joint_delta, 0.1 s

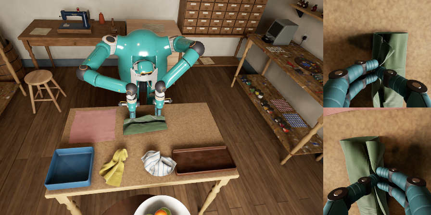R joints 82 44 -73 97 85 -85 -110, 450 -95 83, -1 0 -100, -100 0 1, 0, tips 0 -5 143, 12 7 145, -12 7 145. L joints 116 39 -118 99 -67 51 68, 437 73 85, -1 -2 -100, 100 0 -1, 0, tips 0 5 143, 12 -6 145, -12 -7 145. Torso joints 486. Base. Camera 1316 -81 1000, -71 14 -69, 13 99 7

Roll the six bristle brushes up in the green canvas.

R505492503470500500479501t500507497i500492497m500494498 L490496509464512517471500t500494497i500506497m500507497 B500500500
